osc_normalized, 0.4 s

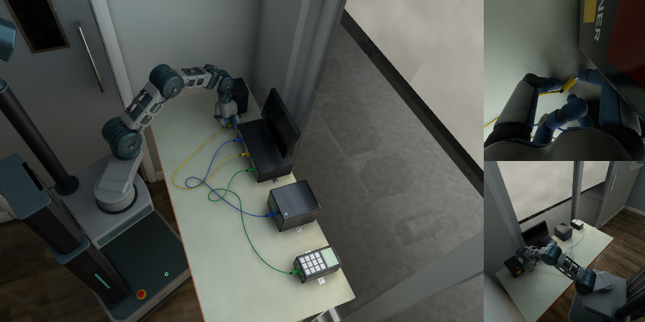R 658 36 822, -2 -15 -99, 32 -94 14, 23, tips 0 -22 158, 46 0 157, 0 20 153, 24 0 98. Base. Camera -66 -757 2124, 41 38 -83, 74 -67 5

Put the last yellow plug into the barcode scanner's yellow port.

[0.004, 0.001, 0.180, 0.000, 0.000, 0.000, 0.72, 0.000, 0.010, 0.000, 0.000, 0.000, 0.000, 0.000, -0.001, 0.019, 0.000, 0.000, 0.000, 0.000, 0.000, 0.000]
